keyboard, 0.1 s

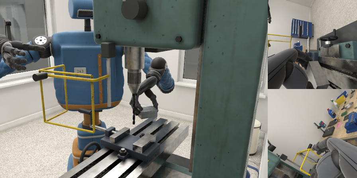R -345 83 760, 98 12 -13, -14 14 -98, 96, tips 17 -13 122, 29 106 124, 6 107 125, -18 107 121. L 55 315 836, 23 77 -60, 94 -1 35, 64, tips 16 -8 124, 27 -88 124, 6 -89 124, -16 -83 121. Camera 1356, 0 26 96, 100 -1 0

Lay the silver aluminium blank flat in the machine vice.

L> a14 s13 q5 x14
